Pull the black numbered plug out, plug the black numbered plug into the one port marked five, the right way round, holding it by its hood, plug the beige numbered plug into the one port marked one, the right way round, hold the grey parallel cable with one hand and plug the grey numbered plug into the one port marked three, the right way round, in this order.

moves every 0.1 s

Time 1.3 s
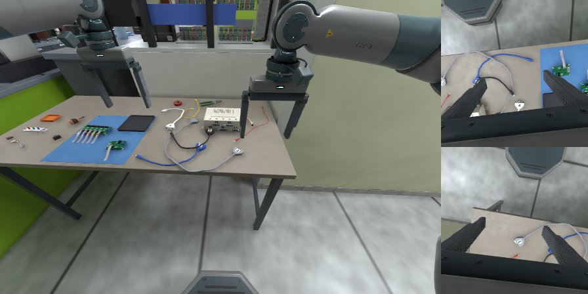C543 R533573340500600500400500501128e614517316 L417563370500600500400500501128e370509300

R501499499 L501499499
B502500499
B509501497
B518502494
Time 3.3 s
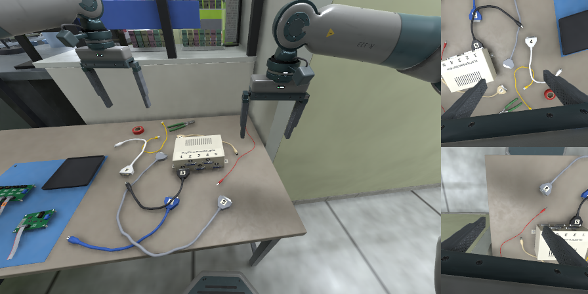C543 R534573340500600500400500501128e614517315 L417563369500600500400500501128e369509299

hold
R500499498
hold
hold
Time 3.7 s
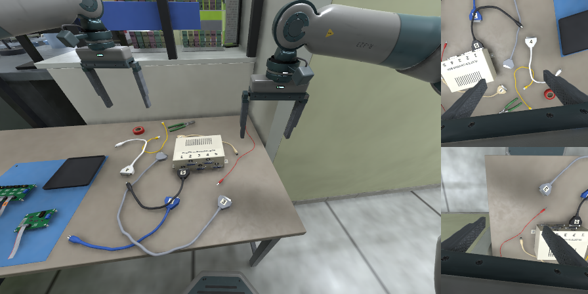C543 R533572340500600500400500501128e614517317 L417563370500600500400500501128e370509300

hold
hold
hold
hold
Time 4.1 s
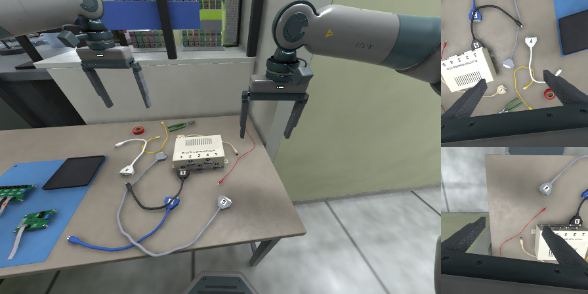C543 R533573340500600500400500501128e614517316 L417563370500600500400500501128e370509300

R491504499500500500460
R480511500501499500460
R464519500501498500460
R454524501502497500469
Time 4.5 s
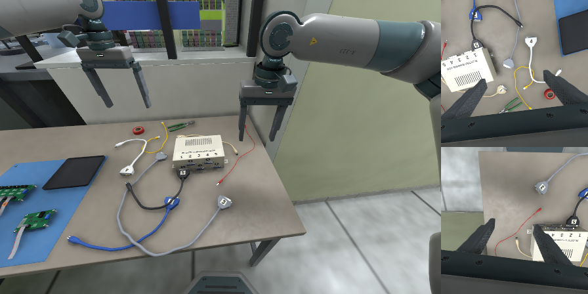C543 R526577341500600501400500500072e609518319 L417563370500600500400500501128e370509300

R447528500502497500500e455508525
R445529500503497501500e451509524
R444529500503497501500e450509522
R444529500503497501500
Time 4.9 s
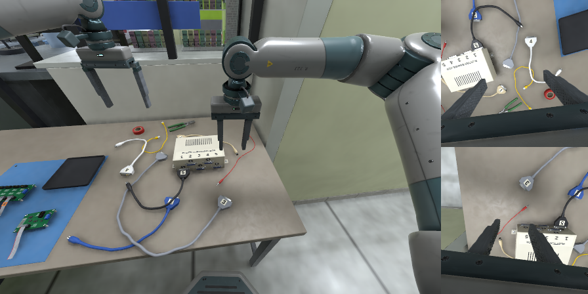C543 R506587341500600503400500496065e593520328 L417563370500600500400500501128e370509300

R444529501503497501500
R444530500503497501500 L501499499
R444530501503497501500
R444530500503497501500
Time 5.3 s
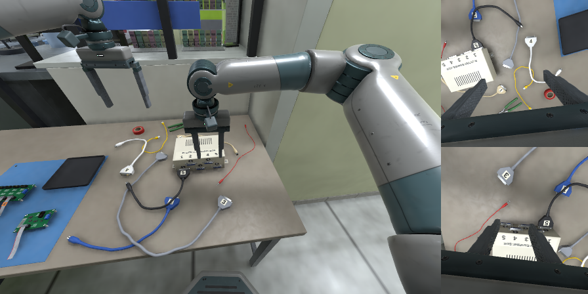C543 R487598341500600506400501493065e574525334 L417563370500600500400500501128e370509300

R445532500503497501500
R447534500503496501500e448519506
R451536501503497501500
R455535501503497501500
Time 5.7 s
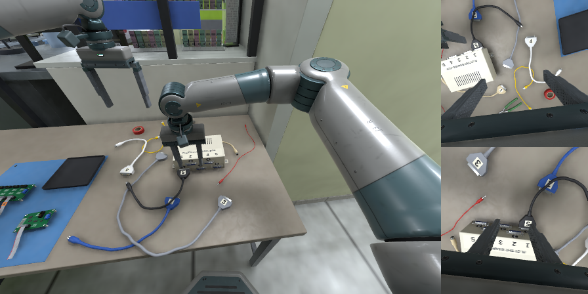C543 R469610342500600509401501489065e555531336 L418563370500600500400500501128e370509300

R464530500
R474523500502498501500
R486513500
hold
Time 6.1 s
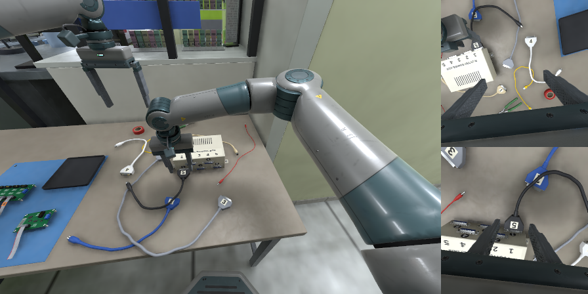C543 R460618342499599510401501487065e545537336 L418563370500600500400500501128e370509300

hold
hold
hold
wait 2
R502498499
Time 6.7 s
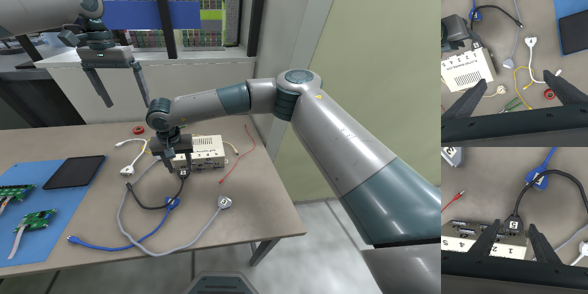C543 R460618342499599511401500487065e544538336 L418563370500600500400500501128e370509300

hold
hold
hold
R500505502
R500512505
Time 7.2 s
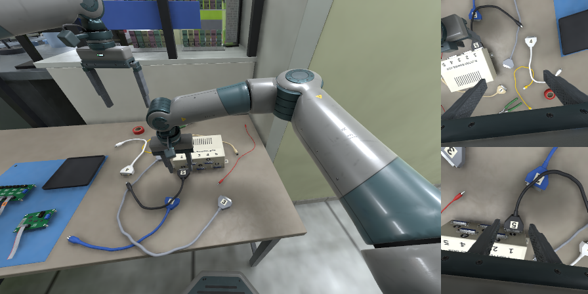C543 R460618342499599511401500487065e545538336 L418563370500600500400500501128e370509300

R500519508
R500521508
R500520506
R500518504
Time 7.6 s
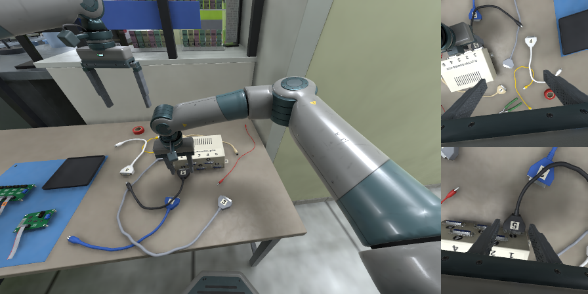C543 R459625345499599510401500487065e544542336 L418563370500600500400500501128e370509300

R500516502
R500514501
hold
R501504500
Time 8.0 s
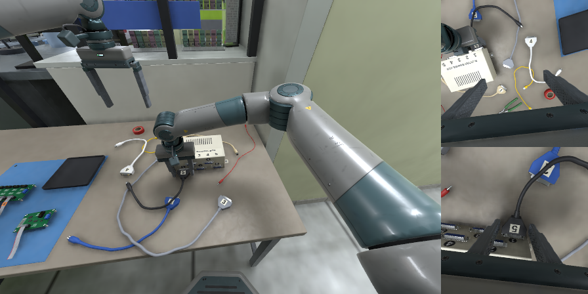C543 R459630346499599510401500487065e543546337 L418563370500600500400500501128e370509300

R501500499
hold
hold
R501499499500500500460
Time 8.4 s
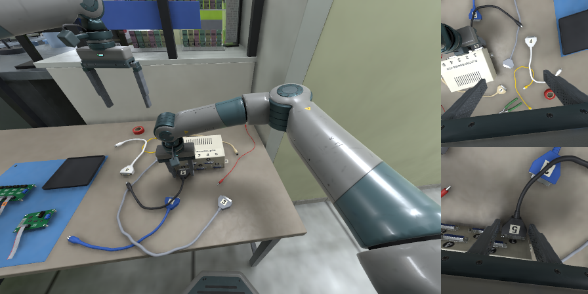C543 R459630346499599511401500487065e543546337 L418563370500600500400500501128e370509300

R501499499500500500460
R501499499500500500460
R501499499500500500490
R501499498500500500490
R501499496499500500490
R502499493
R502499490498500500500
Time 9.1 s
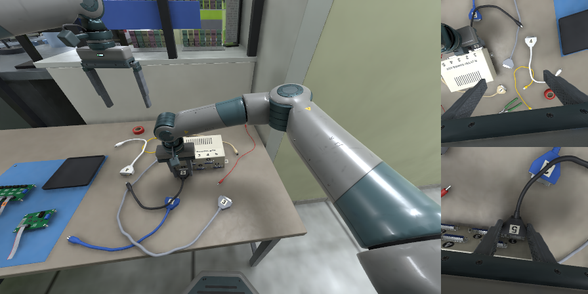C543 R459630346499599510401500487053e544546337 L418563370500600500400500501128e370509300

R502499488
R503499485
R503499483498500500500
R503499480499500500500
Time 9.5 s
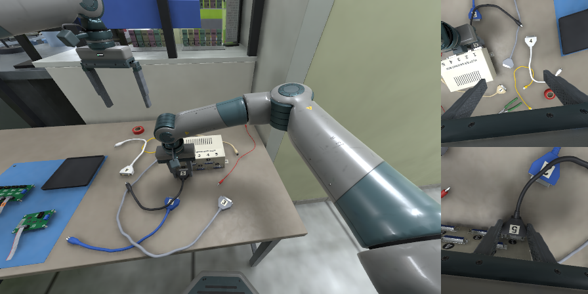C543 R460630343498599511401500487053e544546336 L418563369500600500400500501128e370509299

R503499484
R502499494501500500500
hold
hold
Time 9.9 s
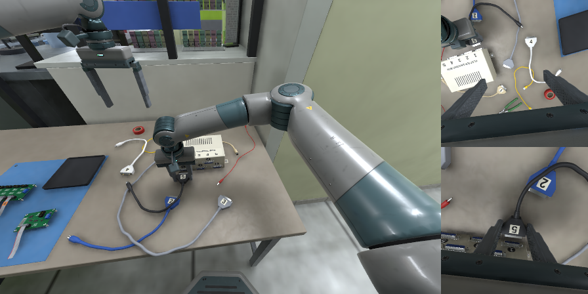C543 R460631340499599510401500487053e544546337 L418563370500600500400500501128e370509300

hold
hold
R509494499
R518490500
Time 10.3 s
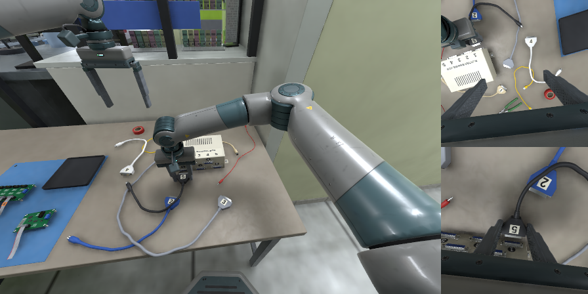C543 R460630340499599510401500487053e545545337 L418563370500600500400500501128e370509300

R534486501
R545486502
R555490505
R558495507
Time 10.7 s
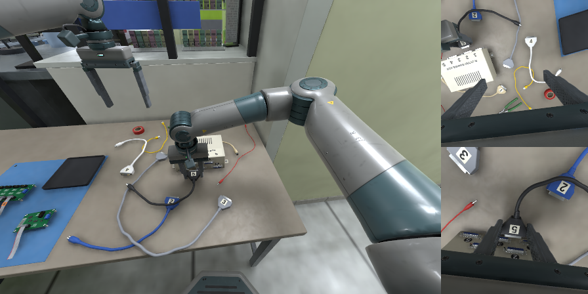C543 R471627341498599511401499487053e559542338 L418563370500600500400500501128e370509300

R557503509
R553509510e547504496
R543512510e537506496
R532511508e528504496
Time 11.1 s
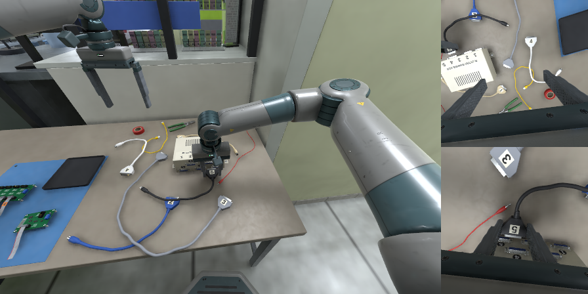C543 R492629345498599511401499487053e576543337 L417563370500600500400500501128e370509300

R518507504e514505498
hold
R502499500501500500500
hold
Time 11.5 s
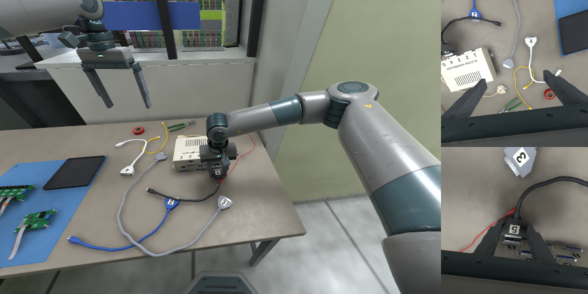C543 R496631347499599511401500487053e580544336 L417563370500600500400500501128e370509300

hold
R500499500
R500499502
R500499504
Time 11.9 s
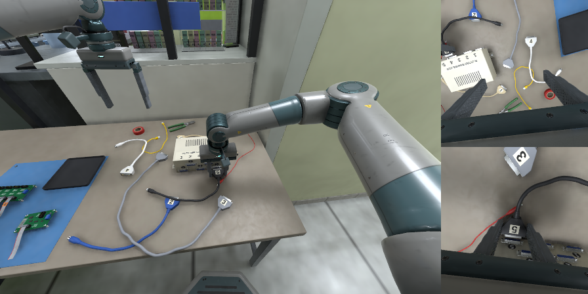C543 R496631347498599511401500487053e580544336 L417563370500600500400500501128e370509300

R500498504
R500498504
R500499504
R500499505501500500500
